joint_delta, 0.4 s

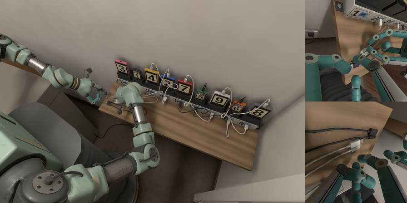R joints 37 16 -53 89 81 -82 -9, 483 52 835, 8 58 -81, 12 80 59, 19, tips 0 28 103, 10 6 147, -11 6 147. L joints 67 51 -113 120 22 -39 -108, 442 127 855, 46 -51 -73, 49 -54 68, 10, tips 0 0 147, 16 -10 108, -17 -10 109. Torso joints 448. Base. Camera 197 -426 1705, 36 31 -88, 58 -81 -5

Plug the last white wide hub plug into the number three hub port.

R503501502490518501475499t500499497i500500500m501500500 L487489510508498472518501t500499500i500500501m500500500
